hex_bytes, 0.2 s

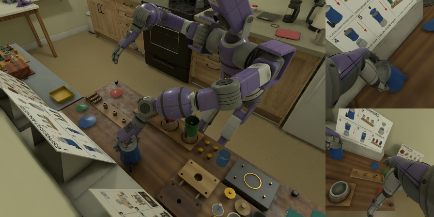R -172 529 914, 6 100 -8, -86 1 -51, 96, tips 15 -32 111, 21 124 112, 4 125 113, -13 126 109. L -153 720 516, 0 100 1, 88 -1 47, 77, tips 15 -1 125, 24 -93 126, 6 -93 125, -10 -42 58. Base. Camera 832, 0 70 72, 100 0 0

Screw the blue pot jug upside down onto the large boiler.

91F7EA825876A0D9F90007FF8348228007D28208007D28208007D181F7FD8676898188AB7595B17FF7DA7ED7FA82C8018008187FA8007F97F4800800800
